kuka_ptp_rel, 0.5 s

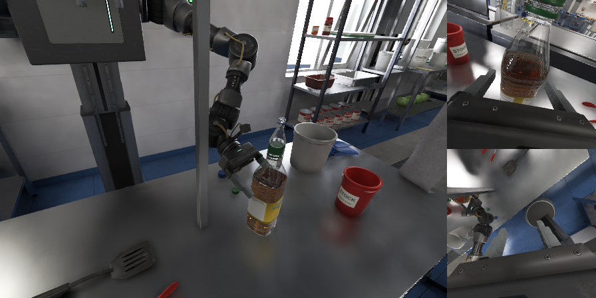R joints 145 -8 -119 86 -53 56 -146, 460 40 546, 0 0 -100, -42 -91 0, 62. L joints 69 36 -119 83 20 -63 -74, 708 331 150, 89 26 -37, 28 -96 0, 103. Torso joints 847. Camera 1049 5 533, -74 43 -52, 48 88 5

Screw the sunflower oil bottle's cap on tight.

L: PTP_REL {A1 -1.02, A2 -1.35, A3 2.70, A4 -5.98, A5 -3.38, A6 4.37, A7 1.54}
